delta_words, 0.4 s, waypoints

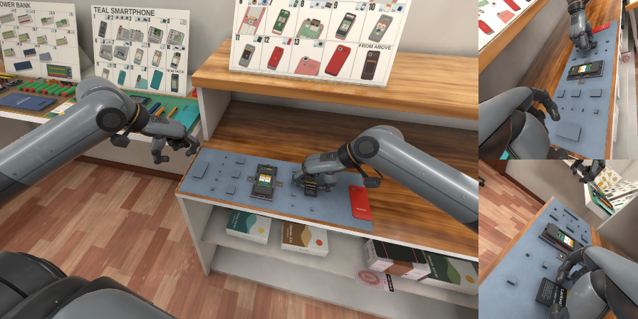R 207 495 377, 0 100 0, -93 0 37, 16, tips 17 23 108, 26 67 109, 6 44 69, -13 40 61. L -165 397 402, -1 100 0, -86 -1 -52, 25, tips 17 -18 108, 27 -75 109, 6 -44 75, -13 -40 67. Base. Camera 506, 0 71 70, 100 0 0

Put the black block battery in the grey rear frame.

R left 1 up 13 tipaway 0 close 15t501503499i499495498m500500497r500501497 L away 1 tipaway 0t500500500i500500500m500500500r500500500 B500500500
